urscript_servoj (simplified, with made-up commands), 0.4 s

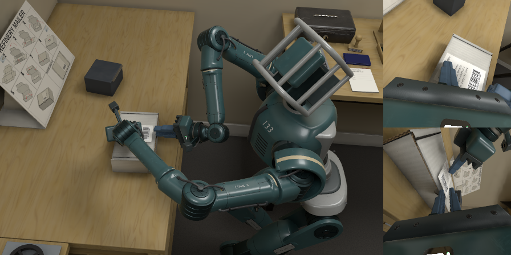R joints 127 -5 -118 117 -125 98 43, 465 0 948, 94 -22 -26, 27 -2 96, 12. L joints 101 27 -95 75 -57 53 -33, 586 2 942, 19 -69 -70, -96 -28 2, 0. Torso joints 238. Base. Camera 340 1042 2050, 1 -70 -72, -100 -5 3
right: servoj([2.2134, -0.0799, -2.0640, 2.0411, -2.1834, 1.7159, 0.7527])
right: rq_move(227)
left: servoj([1.7657, 0.4762, -1.6507, 1.3078, -0.9864, 0.9259, -0.5794])
left: rq_move(255)
set_torso([0.238])
set_base([0.000, 0.000, 0.0000])

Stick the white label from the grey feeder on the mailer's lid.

right: servoj([2.3112, 0.0965, -1.9541, 2.2236, -2.0447, 1.7219, 0.6811])
right: rq_move(181)
left: servoj([1.8408, 0.5286, -1.6942, 1.4424, -0.9799, 0.8963, -0.4930])
left: rq_move(254)
